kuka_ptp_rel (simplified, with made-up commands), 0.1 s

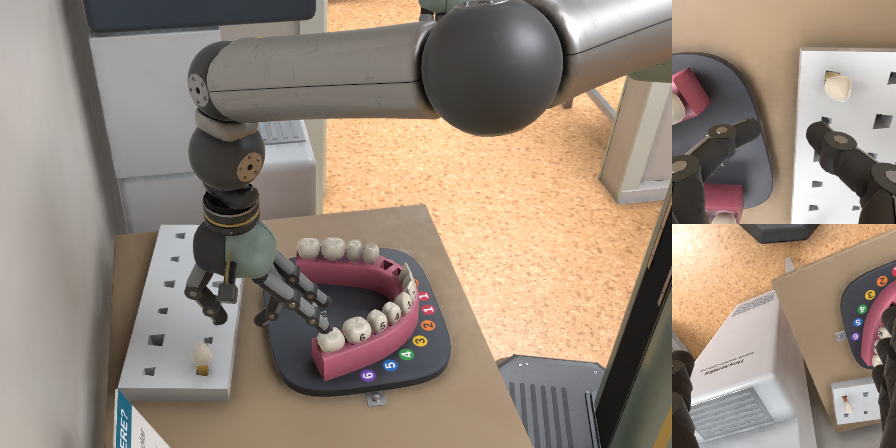R joints 118 12 -99 128 -70 19 118, 336 -1 271, 0 0 -100, 0 100 0, 126, tips 0 -75 145, 23 74 147, 0 74 147, -23 74 147. L joints 99 51 -118 89 -68 6 -48, 549 369 110, 0 -1 -100, 100 7 0, 31, tips 0 25 145, 23 -103 129, 0 -24 147, -23 -99 133. Torso joints 786. Camera 364 1017 790, 9 -77 -63, -99 -12 2

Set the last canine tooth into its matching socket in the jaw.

R: PTP_REL {A1 -0.03, A2 -0.04, A3 0.00, A4 0.06, A5 0.01, A6 -0.07, A7 0.10}
L: PTP_REL {A1 -0.99, A2 -1.61, A3 -0.12, A4 -4.29, A5 0.49, A6 1.40, A7 -1.37}
L: GRIP(31.2)
